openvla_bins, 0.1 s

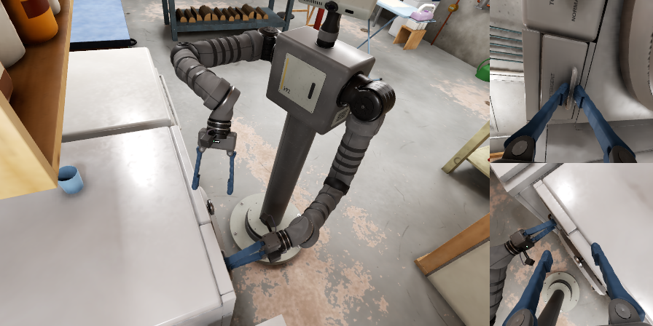R -92 66 753, -13 93 33, -99 -14 -1, 84. L -47 303 787, -93 34 -16, 10 62 78, 11. Camera 1660, 10 -67 -73

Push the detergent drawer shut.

128 128 128 128 128 128 174 128 128 129 128 128 128 53
